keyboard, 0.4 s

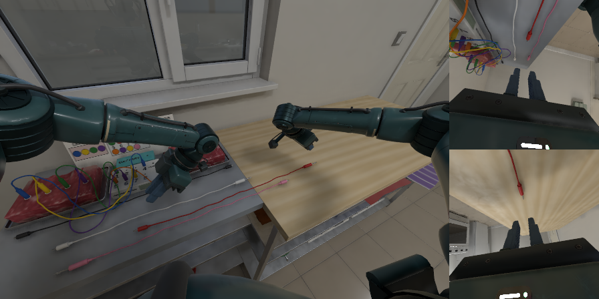R 311 375 493, 64 71 28, -41 1 91, 19. L -196 370 269, -69 65 -32, 41 0 -91, 19. Base. Head -14 39. Camera 514, 0 63 78, 100 0 0

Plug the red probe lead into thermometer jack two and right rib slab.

R> f14 L> f15 B 0 0 0.1
